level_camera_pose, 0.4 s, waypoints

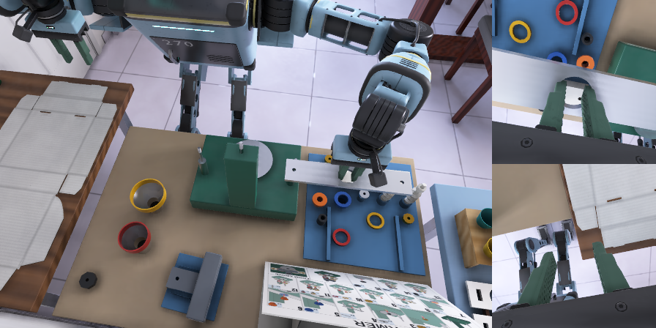R -427 548 634, 0 100 1, -99 0 14, 43. L 233 654 354, 0 100 -1, -99 0 14, 19. Base. Camera 871, -1 86 51, 100 1 0
R393637408500600501401500514043 L558664338500600499401500514019 B500500500

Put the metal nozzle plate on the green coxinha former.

R393637408500600500401500514043 L538659353500600500401500514022
